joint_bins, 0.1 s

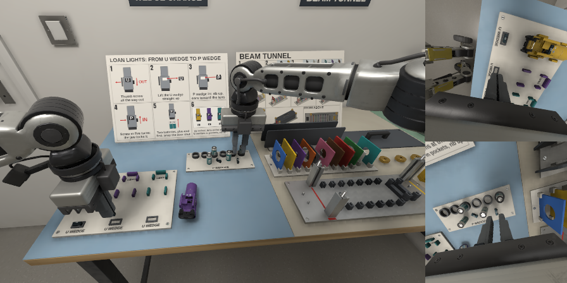R joints 100 25 -104 73 -78 83 52, 535 -133 61, -1 0 -100, -8 -100 0, 14. L joints 82 52 -80 122 88 -96 158, 367 185 57, 0 0 -100, 100 -2 0, 2. Torso joints 368. Base. Camera 126 -9 396, 80 -9 -59, -11 -99 0

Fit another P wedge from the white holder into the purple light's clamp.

128 128 128 128 128 128 128 31 127 128 127 128 127 129 128 1 128 128 128 128
